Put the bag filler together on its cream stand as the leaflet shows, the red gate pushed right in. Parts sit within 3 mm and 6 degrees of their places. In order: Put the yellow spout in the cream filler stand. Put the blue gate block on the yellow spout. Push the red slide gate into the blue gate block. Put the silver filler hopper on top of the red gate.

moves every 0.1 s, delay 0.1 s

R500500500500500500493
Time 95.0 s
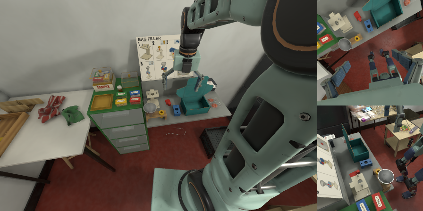C549 R524591355500600500600501492138e531499271

R498503501500501500500
R496507504500504500474
R491514508500508500500
R486523512500513500460
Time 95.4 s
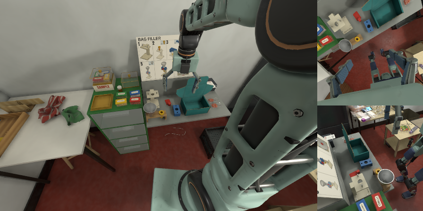C549 R522595357499600500599501486114e529499274

R481533517500518500465
R477541521500521500460
R476545522500523500471
R476548522501524500500
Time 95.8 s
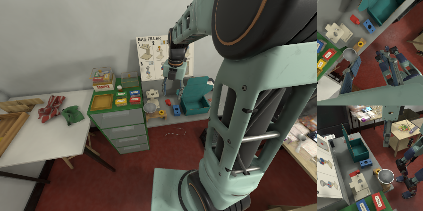C549 R514609364500600499592500461064e525502284

R478551520501524500500
R480553517501524500500
R485551513501522500500
R489550509501519501500
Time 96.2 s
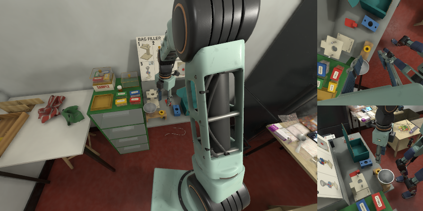C549 R504634373500600499570499428057e514514303

R494544505501513501500
R498536502
R500524500
R501516499
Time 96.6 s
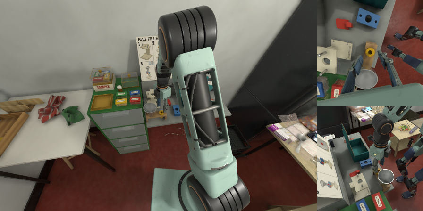C549 R503650374499600499561500421057e510521311

R500508500501500500500
R500503500
hold
hold
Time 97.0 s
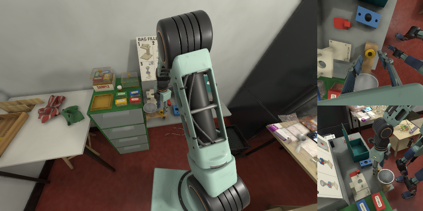C549 R503652374499600500561500421057e510521312

hold
R500501500
R500504500
R500508500
R500512500
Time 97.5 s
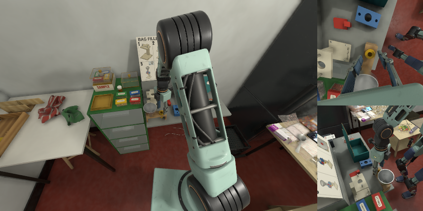C549 R503654374499600500561500421057e510522313

R500515500501500501500
R500513500
R501508500
hold
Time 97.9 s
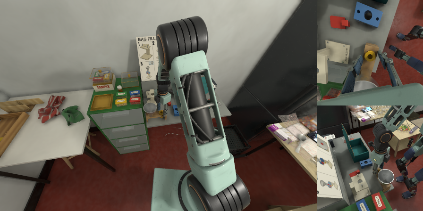C549 R503659374499600501561501421057e510524315

R500501500
R500500500500500500475
hold
R500501500
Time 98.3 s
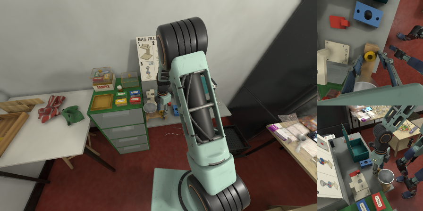C549 R503659374499600501561501421050e510524315

hold
hold
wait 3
R500495500
R500487500
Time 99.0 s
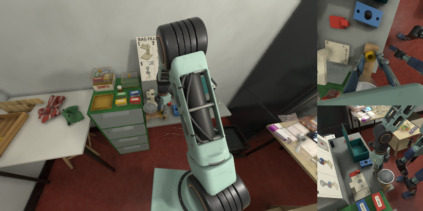C549 R503659374499600501561501421039e510525316

R500473500
R500463500
R499456501
R498454505
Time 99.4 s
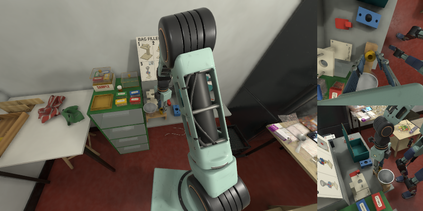C549 R503649374498600501561502421039e511519310

R494458513
R489465523
R483473533
R478480539
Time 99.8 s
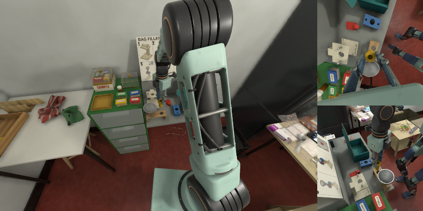C549 R499629382499600501561501421039e511517307

R476488543
R476495544500500500500
R480502539
R485507531
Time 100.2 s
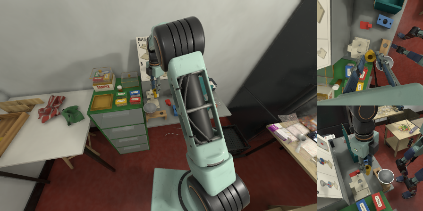C549 R490624399499600499561500421039e507530319

R491508520
R495508510
R498505504
hold
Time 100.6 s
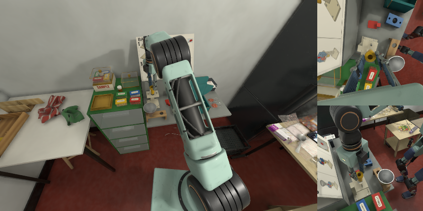C549 R486627407499600500561500421039e505536324

hold
hold
hold
R500504500
R500509501
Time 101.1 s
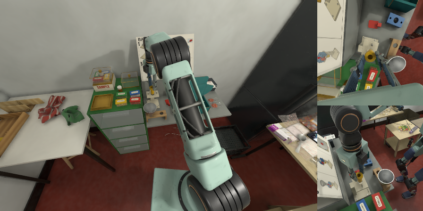C549 R486627407499600500561501421039e505536324

R500513501
R500514500501500500500
R500517499
R500520500
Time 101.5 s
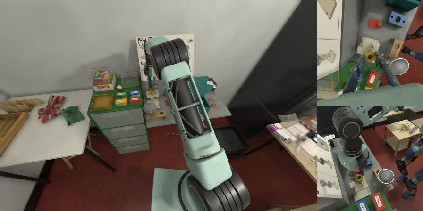C549 R486634407499600501561502421039e505538325

R500520500
R501515500
R501510500
R500508500
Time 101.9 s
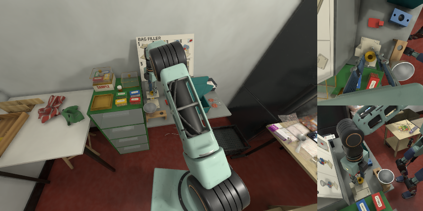C549 R486641407499600501561501421039e504540326

R500505500
hold
hold
R500501500500500500514
hold
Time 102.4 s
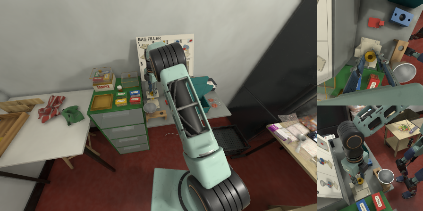C549 R486642407499600501561502421039e504541327

R500501500
hold
R500497500
R500491500
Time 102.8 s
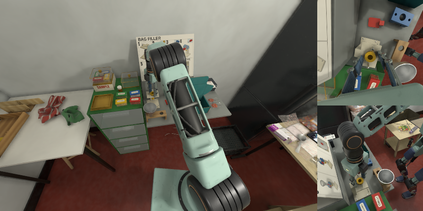C549 R486642407499600501561502421053e504541327

R501482499500501499504
R504474498500502499500
R510472495500504498514
R520478489500506497500
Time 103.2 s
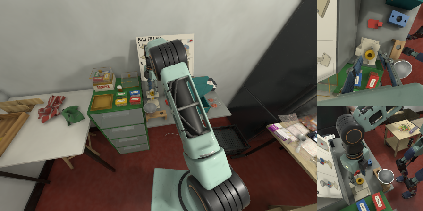C549 R488634407500600501559501419059e505536324

R528490483500508496523
R536503480500510496500
R539515479501512495527
R540525479501513494500
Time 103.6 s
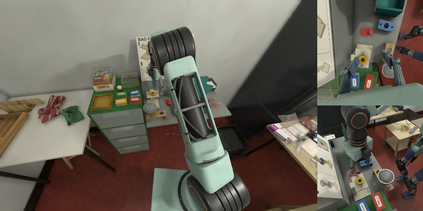C549 R498631400505600501550499413085e507529319

R536531481501513494514
R534536483502514493500e490506501
R532538486502514493500e487511505
R531540489503514493500
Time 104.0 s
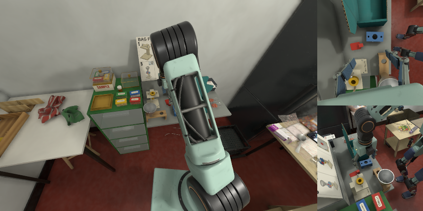C549 R514644392514599502531497405106e505528317

R529537493503513494500
R526531495503511495500
R518522498502508496500
R510514499501505497500
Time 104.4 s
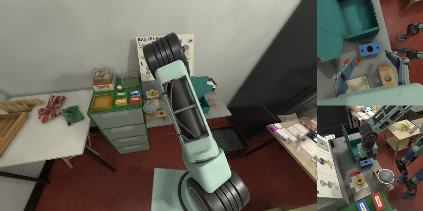C549 R527660388522597502512499401106e502535321

R505508500
R502504500
hold
R500500500
